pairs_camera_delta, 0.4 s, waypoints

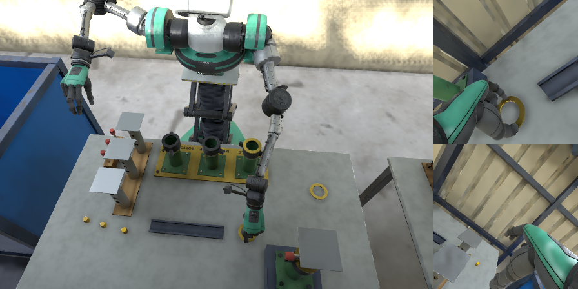R -469 -136 946, -1 90 44, -4 43 -90, 94, tips 15 -8 124, 24 101 125, 6 102 125, -10 40 66, -21 39 60. L 118 335 1032, 1 59 81, 10 -80 59, 37, tips 15 -11 125, 17 -81 125, 6 -44 65, -10 -42 58, -22 -42 52. Base. Camera 1074, -1 -58 -81

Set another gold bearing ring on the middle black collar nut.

R: position x=+0 y=+0 z=+0 grip=+1 thumb thumb_x=+0 thumb_y=+0 thumb_z=+0 middle middle_x=+0 middle_y=+0 middle_z=+0 ring ring_x=+0 ring_y=+0 ring_z=-1 little little_x=+0 little_y=+0 little_z=+0 | L: position x=+1 y=-4 z=-6 rotation rx=+0.1 ry=+0.0 rz=+0.0 grip=-15 thumb thumb_x=+3 thumb_y=-35 thumb_z=-7 index index_x=+2 index_y=+33 index_z=-9 middle middle_x=+0 middle_y=-1 middle_z=-1 ring ring_x=+0 ring_y=-1 ring_z=-1 little little_x=+1 little_y=+0 little_z=-1 | base forward=+0 left=+0 turn_left=+0.0
